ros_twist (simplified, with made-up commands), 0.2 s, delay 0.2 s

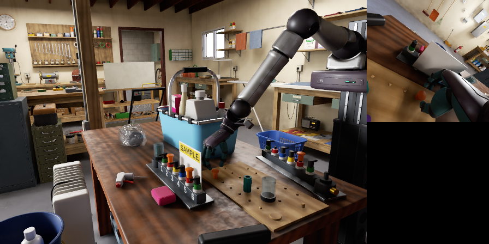R 667 -80 61, 0 0 -100, 99 -14 0, 35, tips 15 22 124, 24 72 125, 7 72 125, -10 40 66, -21 39 60. Base. Camera 1165 652 435, -44 -87 -22, -89 45 -3

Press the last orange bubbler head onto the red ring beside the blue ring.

twist: {linear: {x: 0.000, y: 0.000, z: -0.050}, angular: {x: 0.00, y: 0.00, z: 0.00}}
gripper: {position: 0.036}
thumb: {thumb_x: 0.000, thumb_y: 0.000, thumb_z: 0.000}
index: {index_x: 0.000, index_y: 0.000, index_z: 0.000}
middle: {middle_x: 0.000, middle_y: 0.000, middle_z: 0.000}
ring: {ring_x: 0.000, ring_y: 0.000, ring_z: 0.000}
little: {little_x: 0.000, little_y: 0.000, little_z: 0.000}
cmd_vel: {linear: {x: 0.000, y: 0.000}, angular: {z: 0.00}}
